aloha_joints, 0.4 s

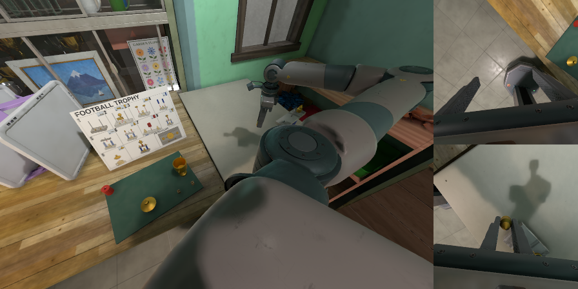R joints 87 117 -94 119 -92 83 -21, 239 -657 209, 0 0 -100, 38 -93 0, 26. L joints 109 71 -83 130 -69 105 -97, 410 365 395, 0 0 -100, 37 -93 0, 128. Torso joints 845. Base. Head -55 50. Camera 97 -64 707, 37 -53 -76, -82 -57 0
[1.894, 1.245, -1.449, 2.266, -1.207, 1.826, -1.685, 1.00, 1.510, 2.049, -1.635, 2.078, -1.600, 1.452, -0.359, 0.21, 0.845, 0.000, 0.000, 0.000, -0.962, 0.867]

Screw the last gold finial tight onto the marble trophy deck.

[1.895, 1.244, -1.449, 2.264, -1.206, 1.828, -1.686, 1.00, 1.510, 2.175, -1.605, 1.815, -1.563, 1.482, -1.013, 0.00, 0.844, 0.000, 0.000, 0.000, -0.961, 0.867]
